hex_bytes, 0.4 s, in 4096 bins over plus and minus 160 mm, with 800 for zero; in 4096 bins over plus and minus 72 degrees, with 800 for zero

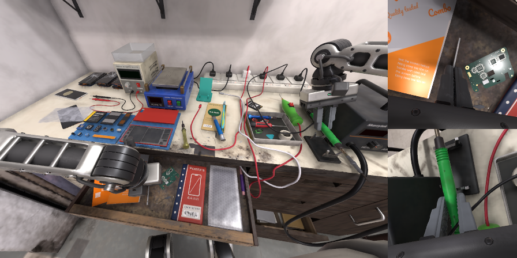R 415 286 302, 26 88 -39, -94 33 13, 15. L -144 411 172, -4 97 25, 99 1 14, 1. Base. Head -8 45. Camera 431, 0 71 71, 100 0 0

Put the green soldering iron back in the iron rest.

800800800800800800FFE7F680281F800800800FFF800800800800800
